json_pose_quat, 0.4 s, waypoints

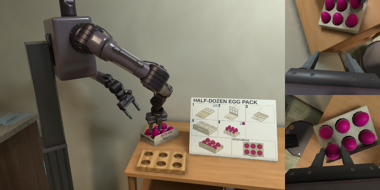R 426 -120 78, 4 28 -96, 99 -14 0, 42. L 404 85 119, 46 -26 -85, -87 -33 -37, 74. Base. Camera -199 -1147 677, 45 84 -31, 87 -49 -5
{"right": {"position": [0.426, -0.120, 0.078], "rotation": [0.092, -0.748, -0.648, -0.108], "gripper": 0.042}, "left": {"position": [0.404, 0.085, 0.119], "rotation": [0.037, -0.768, 0.579, -0.273], "gripper": 0.074}, "base": [0.000, 0.000, 0.000]}

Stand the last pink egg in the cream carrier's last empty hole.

{"right": {"position": [0.426, -0.121, 0.050], "rotation": [0.087, -0.748, -0.648, -0.111], "gripper": 0.040}, "left": {"position": [0.403, 0.085, 0.119], "rotation": [0.038, -0.767, 0.579, -0.273]}}
